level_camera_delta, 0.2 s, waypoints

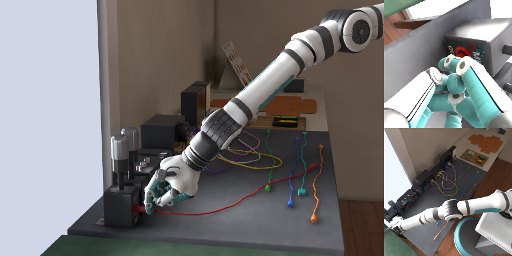R -95 475 1310, -62 77 15, -2 -20 98, 20, tips 0 22 117, 0 -8 144, -3 9 144, 18 -12 97, 23 8 75. Base. Camera 519, 0 21 98, 100 0 0

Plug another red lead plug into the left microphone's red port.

R501503500499499501504t500512479i498511498m507490500r494495497l497499519 B501500499
